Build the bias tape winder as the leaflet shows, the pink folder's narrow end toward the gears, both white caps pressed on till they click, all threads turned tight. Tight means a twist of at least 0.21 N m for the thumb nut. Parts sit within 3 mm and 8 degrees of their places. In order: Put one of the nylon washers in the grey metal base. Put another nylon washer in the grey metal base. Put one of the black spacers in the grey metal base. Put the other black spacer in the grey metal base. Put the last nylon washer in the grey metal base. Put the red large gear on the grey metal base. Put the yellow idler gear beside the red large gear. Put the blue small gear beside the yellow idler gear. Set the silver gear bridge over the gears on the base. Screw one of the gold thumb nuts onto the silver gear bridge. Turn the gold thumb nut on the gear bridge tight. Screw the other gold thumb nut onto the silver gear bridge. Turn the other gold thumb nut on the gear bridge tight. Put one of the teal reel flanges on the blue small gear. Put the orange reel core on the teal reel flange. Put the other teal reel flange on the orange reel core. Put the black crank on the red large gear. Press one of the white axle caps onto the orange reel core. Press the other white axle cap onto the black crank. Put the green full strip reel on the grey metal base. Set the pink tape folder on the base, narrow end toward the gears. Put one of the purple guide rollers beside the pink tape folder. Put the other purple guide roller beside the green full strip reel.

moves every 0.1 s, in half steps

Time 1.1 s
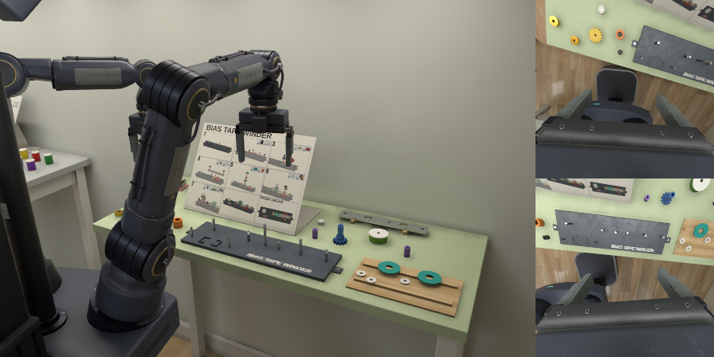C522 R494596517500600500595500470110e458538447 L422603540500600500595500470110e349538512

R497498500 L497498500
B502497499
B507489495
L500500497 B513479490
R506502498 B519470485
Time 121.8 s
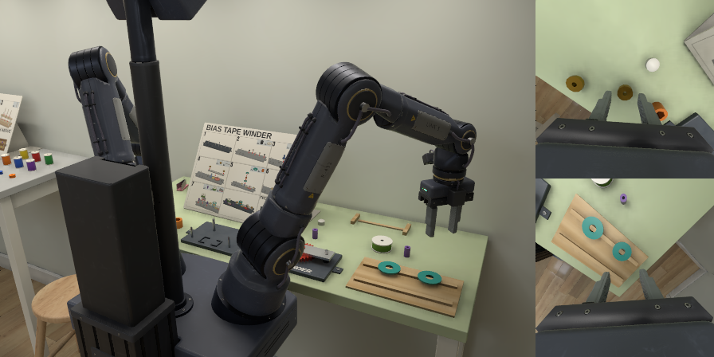C522 R596631487500600500596500528050e532542453 L405661576500600500599500516045e393539532

L499532498
L499518498500498500500
L499506498
hold
L499498498500500500460
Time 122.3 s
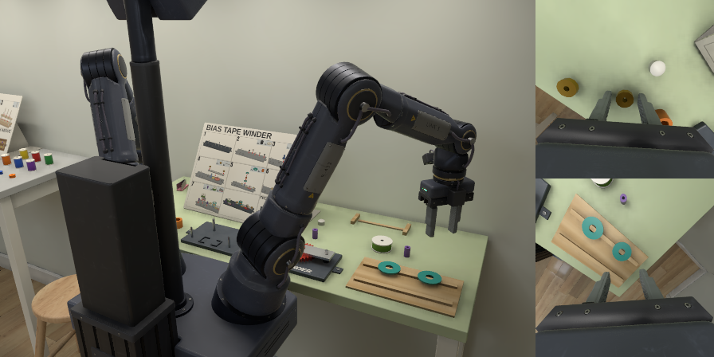C522 R596631487500600500596500528050e532542453 L405666576500600500598500518045e397540537

L499498498500500500460
L499500498500500500460
L499500498500500500464
hold
hold
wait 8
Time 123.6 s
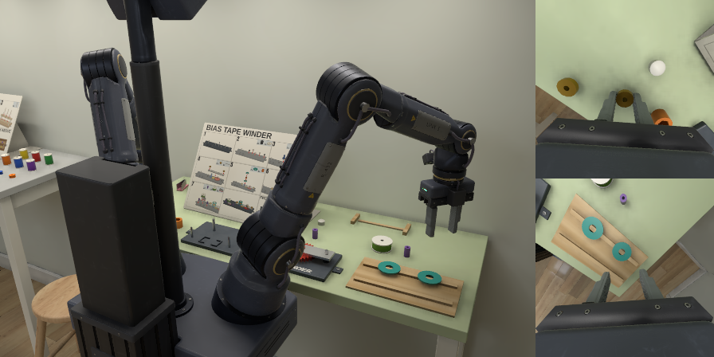C522 R596631487500600500596500528050e532542453 L405666576500600500598500518028e397540537

L501482497
L509462495
L528452485500502500500
L551454472
L571464463500502500500
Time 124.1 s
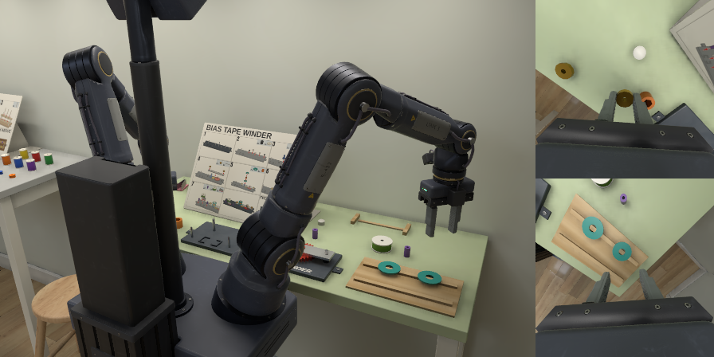C522 R596631487500600500596500528050e532542453 L414655572500600500599500517027e391538527

L584472458500502500500
L589480455500504500500
L589482455
L592484451499502498500
L592484451499502498500
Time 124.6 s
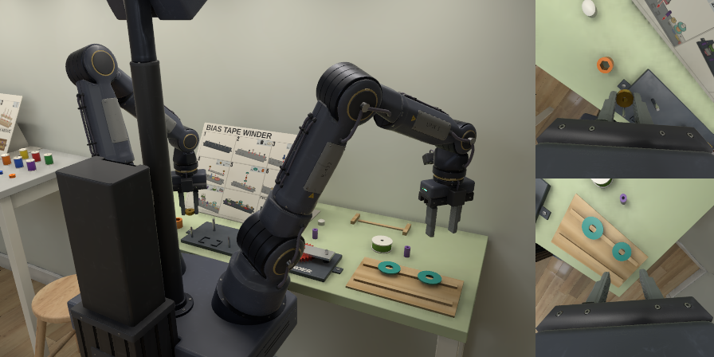C522 R596631487500600500596500528050e532542453 L439650560499600501599501514027e394537526

L589484455499504498500
L589484455
L589484455499502498500
L589484455499504498500
L589486455
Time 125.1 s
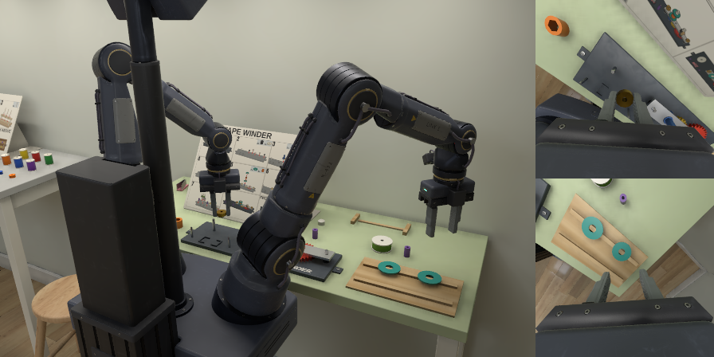C522 R596631487500600500596500528050e532542453 L464646548499600500599501511027e407536527

L585490455499502498500e565500489
L573498462499502498500
L559506470499502498500
L538520481
L519530489
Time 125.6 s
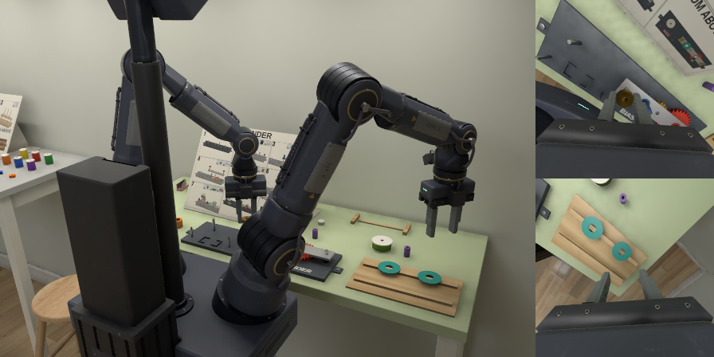C522 R596631487500600500596500528050e532542453 L480649540499600500599501510027e423537525

L506522494
hold
hold
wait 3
L496498502
hold
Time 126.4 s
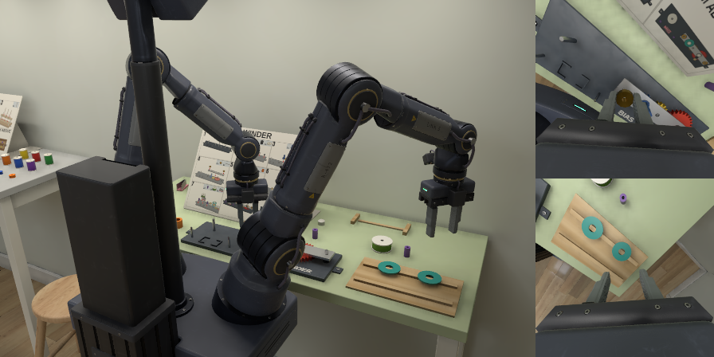C522 R596631487500600500596500528050e532542453 L481651540500600500600500510027e426537525

hold
hold
L497508499
L496516497
L496516497
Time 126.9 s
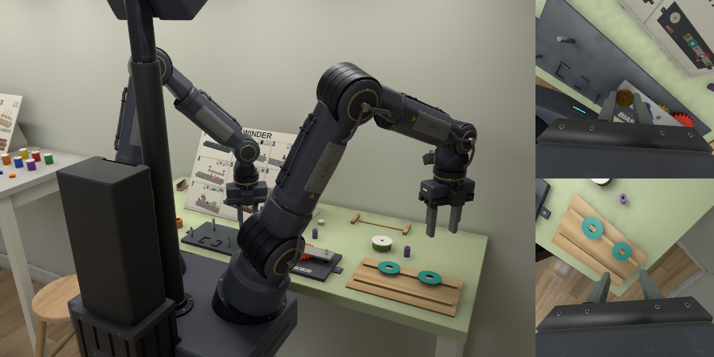C522 R596631487500600500596500528050e532542453 L481653540500600500599500510027e427538526

L497512499
L497512499
L497514499
L497508499
hold
hold
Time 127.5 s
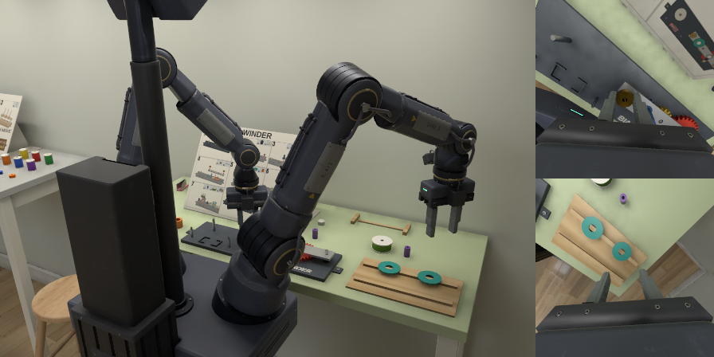C522 R596631487500600500596500528050e532542453 L481656540500600500599500510027e430539526

L497502499500548500500
L497502499502594499500
L497502499500610500500
L497502499500614500500
L497502499500612500500
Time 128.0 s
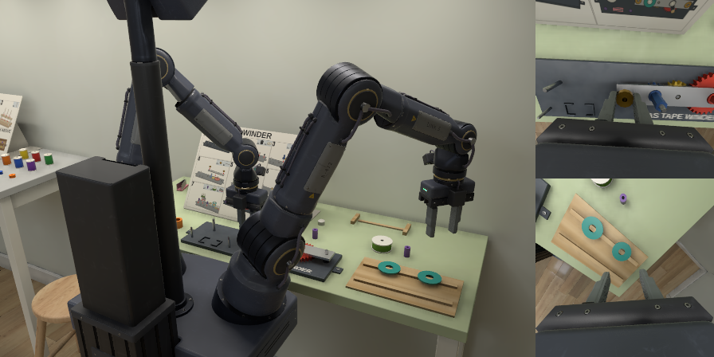C522 R596631487500600500596500528050e532542453 L480656540500600500579500439027e427540533

L499502498500614500500
L499502498500610500500
L499502498500614500500
L499502498500614500500
L499502498500612500500
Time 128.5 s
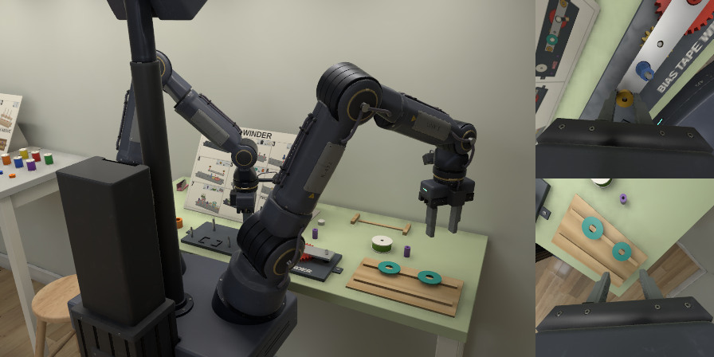C522 R596631487500600500596500528050e532542453 L480656540500600500486500401027e424542541

L499502498500612500500
L499502498500614500500
L499502498500612500500
L498502496500614500500
L498502496500612500500
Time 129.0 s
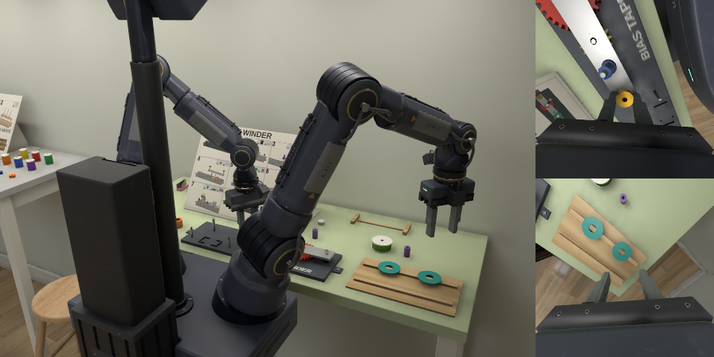C522 R596631487500600500596500528050e532542453 L480656540500600500407500462027e422546549

L498502496500614500500
L498502496500614500500
L498502496500612500500
L498502496500612500500
L496502497500610500500
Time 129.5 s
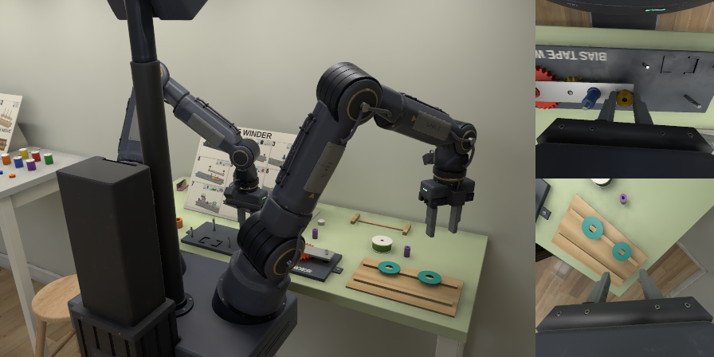C522 R596631487500600500596500528050e532542453 L481656540500600500421500561027e419551557

L496502497500614500500
L496502497500604500500
L496502497500568500500
hold
hold
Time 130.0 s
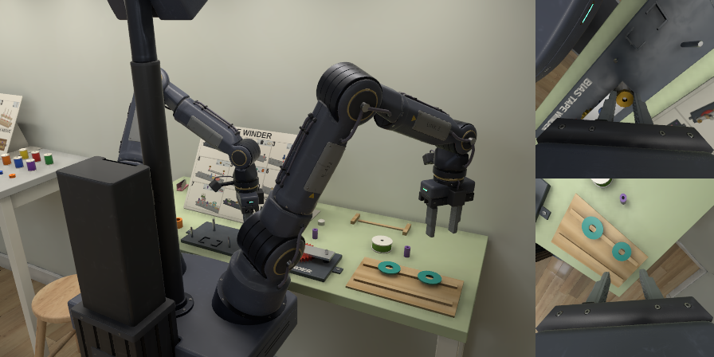C522 R596631487500600500596500528050e532542453 L481656540500600500480500598027e418556563

hold
L496502497500502500511
hold
hold
hold
hold
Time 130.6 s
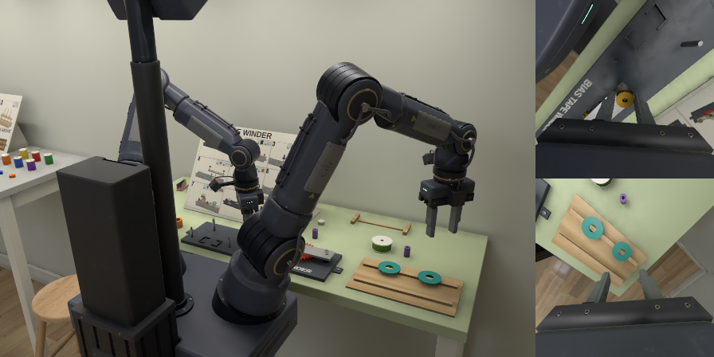C522 R596631487500600500596500528050e532542453 L480656540500600500481500598038e418556563

L497500499500500500500
L498498501500474500500
L498498501500430500500
L499498498500398500500
L499498498500390500500
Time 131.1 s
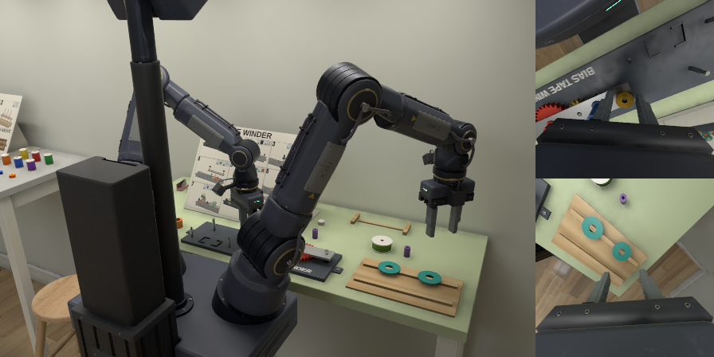C522 R596631487500600500596500528050e532542453 L481656540500600500439500580038e419553560

L497498499500390500500
L497498499500388500500
L497500499500390500500
L497500499500390500500
L497498499500388500500
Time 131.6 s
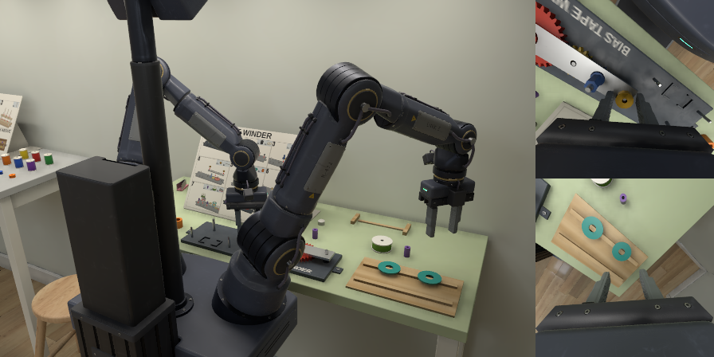C522 R596631487500600500596500528050e532542453 L481656540500600500401500488038e421547551

L497498499500388500500
L499498498500388500500
L497498499500388500500
L498498501500388500500
L497500499500390500500
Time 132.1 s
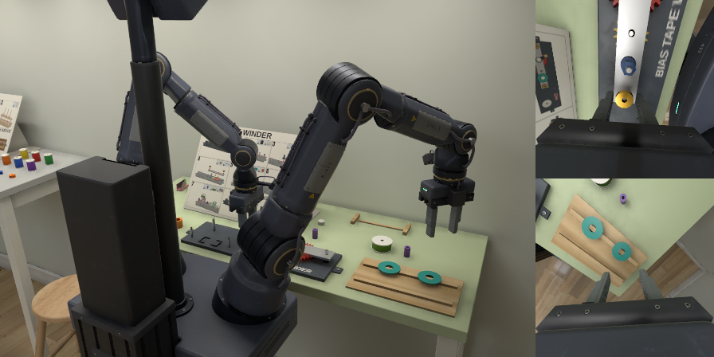C522 R596631487500600500596500528050e532542453 L480656540500600500462500407038e424543543

L497500499500388500500
L497498499500390500500
L497498499500390500500
L499498498500390500500
L497500499500388500500
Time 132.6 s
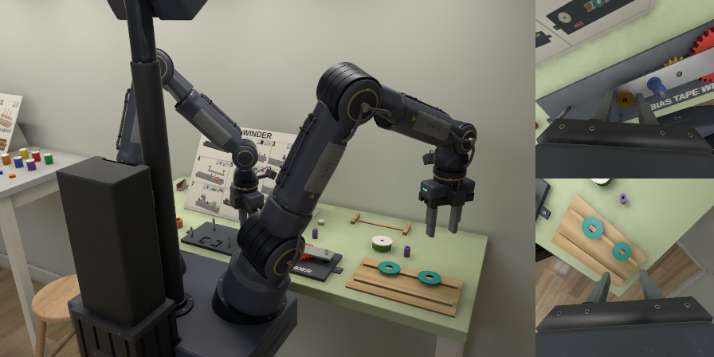C522 R596631487500600500596500528050e532542453 L481656540500600500554500416038e427540535

L497500499500390500500
L497500499500388500500
L497498499500390500500
L497498499500388500500
L497498499500390500500
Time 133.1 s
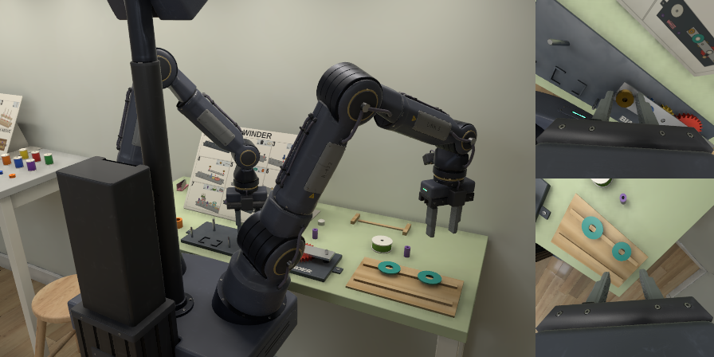C522 R596631487500600500596500528050e532542453 L480656540500600500599500515038e430539526

L497498499500388500500
L497500499502390499500
L499500498502416499462
L497498499500458500500
hold
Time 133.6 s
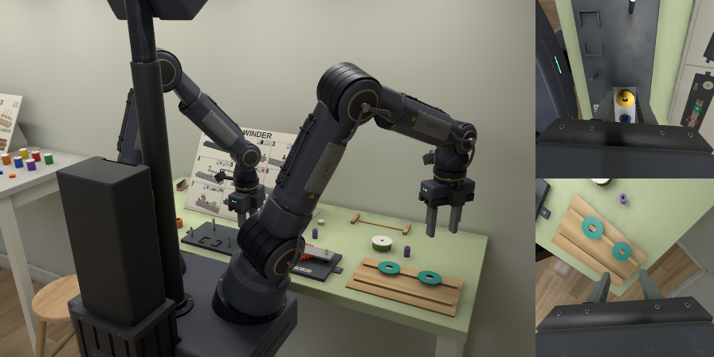C522 R596631487500600500596500528050e532542453 L481656540500600500556500583030e434538517

hold
hold
L497500499
L497500499500526500500
L497500499500570500500
L497500499500602500500
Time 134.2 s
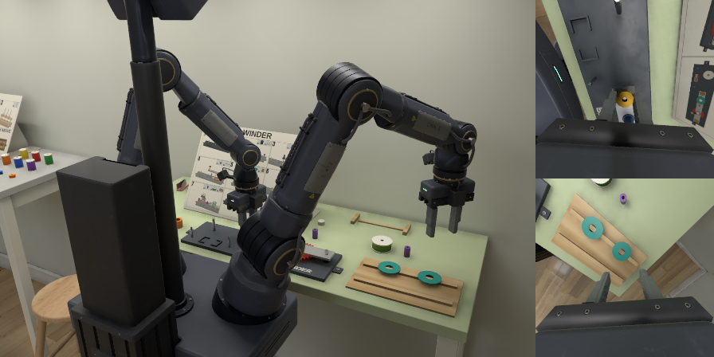C522 R596631487500600500596500528050e532542453 L481656540500600500574500567027e433538520

L497500499500612500500
L497500499500610500500
L497500499500612500500
L497500499500612500500
L497500499500612500500
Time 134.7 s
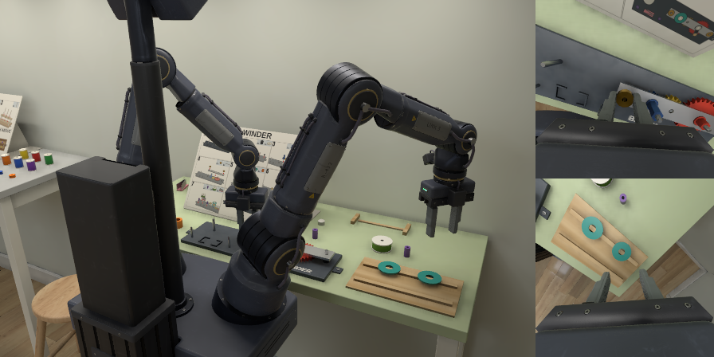C522 R596631487500600500596500528050e532542453 L480656540500600500595500468027e428539530

L497500499500610500500
L497500499500610500500
L499500498500612500500
L499500498500612500500
L499500498500610500500
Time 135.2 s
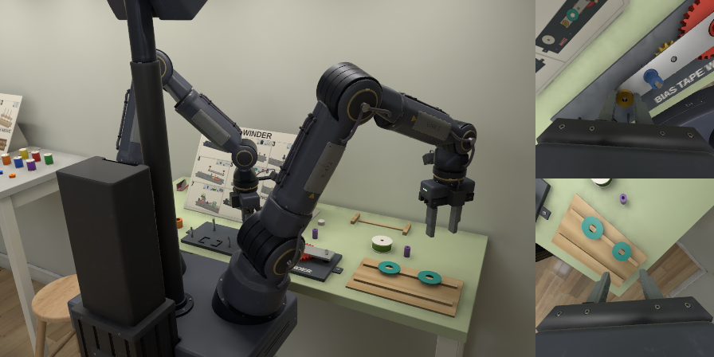C522 R596631487500600500596500528050e532542453 L480656540500600500518500402027e425542539

L499500498500610500500
L499500498500612500500
L499500498500612500500
L499500498500614500500
L498500496500614500500
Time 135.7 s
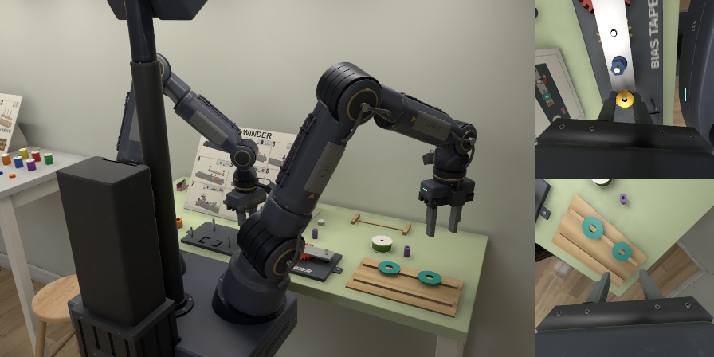C522 R596631487500600500596500528050e532542453 L480656540500600500424500435027e422545547

L498500496500612500500
L498500496500612500500
L498500496500610500500
L498500496500610500500
L498500496500612500500
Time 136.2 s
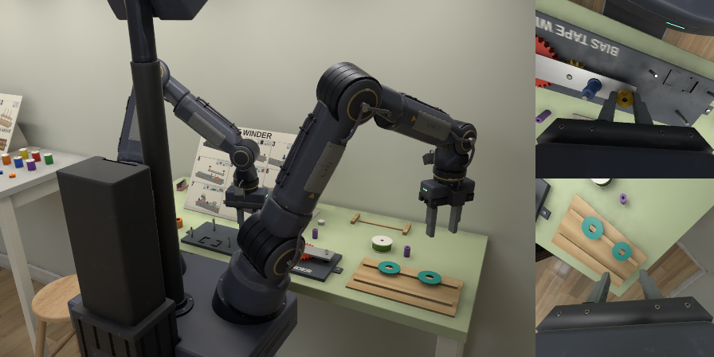C522 R596631487500600500596500528050e532542453 L481656540500600500406500535027e420550555

L496500497500610500500
L496500497500612500500
L496500497500610500500
L496500497500586500500
L496500497500540500500
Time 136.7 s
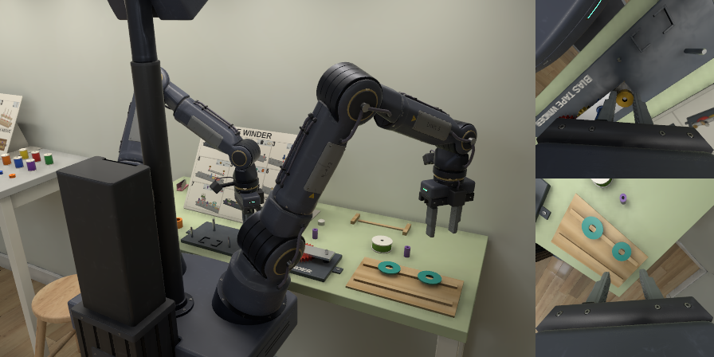C522 R596631487500600500596500528050e532542453 L481656540500600500476500597027e418556563

hold
hold
L496500497500500500511
hold
hold
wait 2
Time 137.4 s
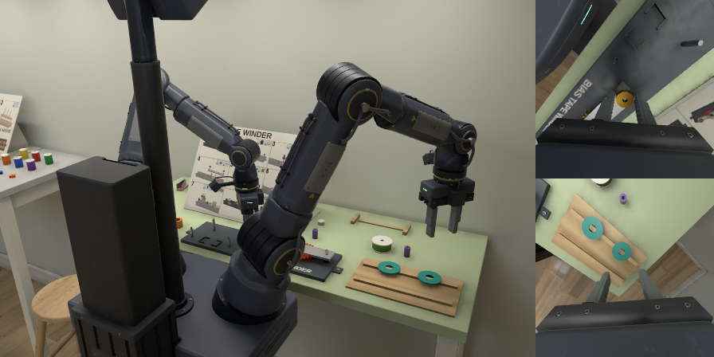C522 R596631487500600500596500528050e532542453 L481656540500600500482500598034e418556563

hold
L497500499500492500500
L497500499500452500500
L497498499500410500500
L497498499500390500500
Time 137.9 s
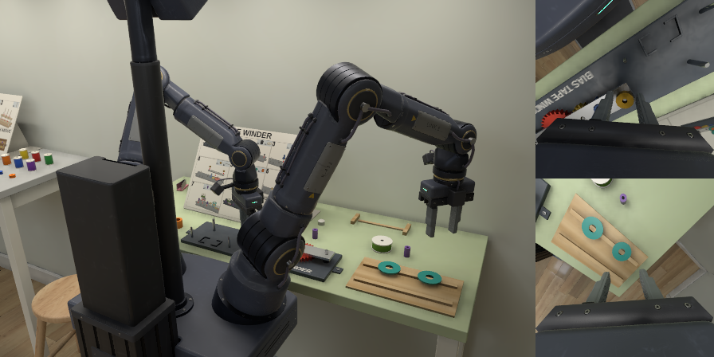C522 R596631487500600500596500528050e532542453 L480656540500600500449500586038e419554560

L499498498500390500500
L500498500500390500500
L498500501500386500500
L497500499500388500500
L497498499500390500500
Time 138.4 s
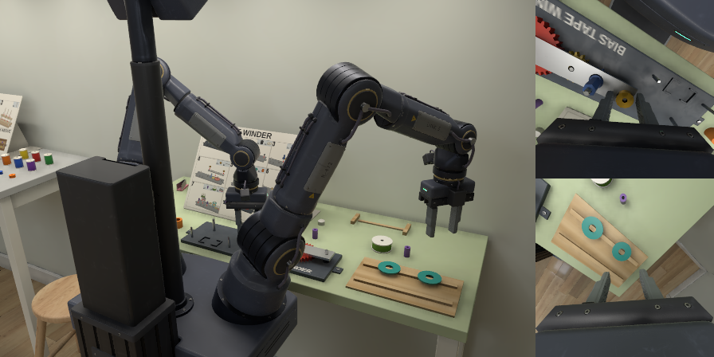C522 R596631487500600500596500528050e532542453 L481656540500600500400500498038e421548552

L497498499500388500500
L497498499500390500500
L497500499500386500500
L497500499500388500500
L497498499500392500500
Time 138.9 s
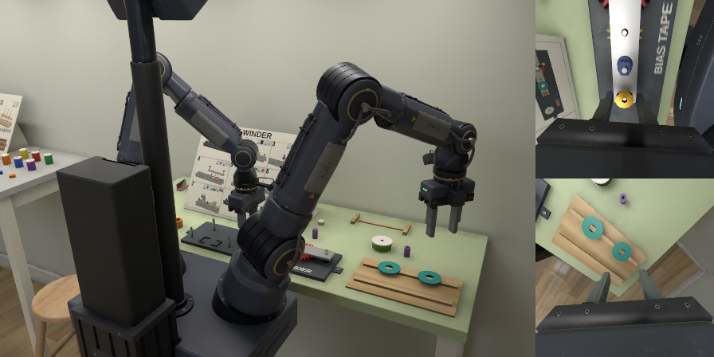C522 R596631487500600500596500528050e532542453 L481656540500600500453500412038e424544544

L497498499500388500500
L499498498500388500500
L497500499500388500500
L497500499500390500500
L497498499500392500500
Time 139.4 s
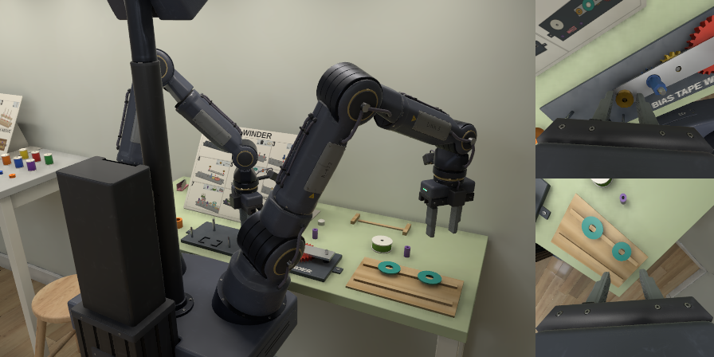C522 R596631487500600500596500528050e532542453 L480656540500600500554500416038e427541536

L497498499500390500500
L497500499500388500500
L497500499500390500500
L499498498500390500500
L499498498500390500500
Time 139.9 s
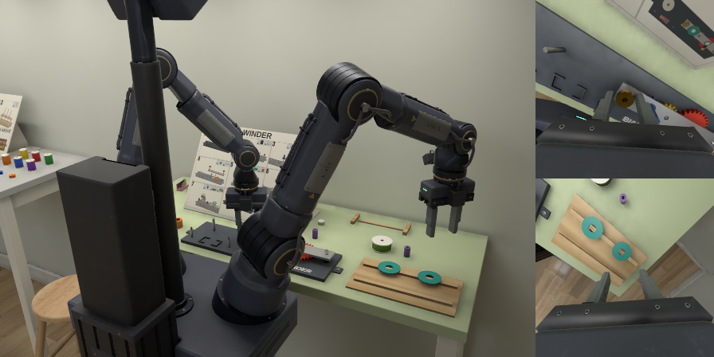C522 R596631487500600500596500528050e532542453 L481656540500600500600500506038e430539526

L497500499500390500500
L497500499500388500500
L497498499500398500462
L498498501502436499500
hold
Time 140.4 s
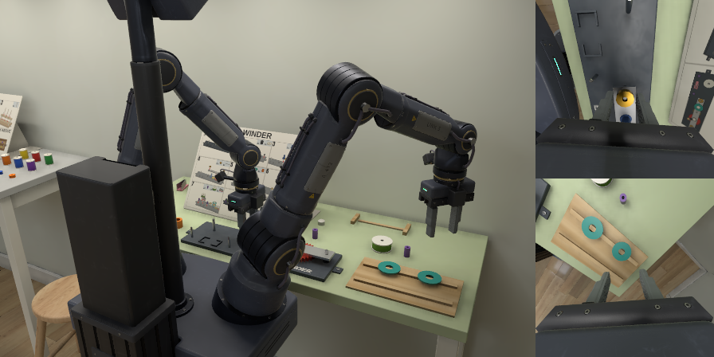C522 R596631487500600500596500528050e532542453 L481656540500600500559500581038e434538518

L497500499500498500500
hold
hold
L497500499500508500500
L497500499500546500500
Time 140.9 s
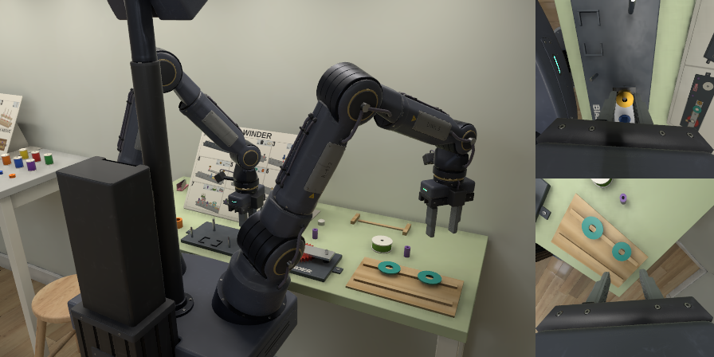C522 R596631487500600500596500528050e532542453 L481656540500600500556500583027e434538518

L497500499500590500500
L497500499500608500500
L497500499500612500500
L497500499500610500500
L497500499500612500500
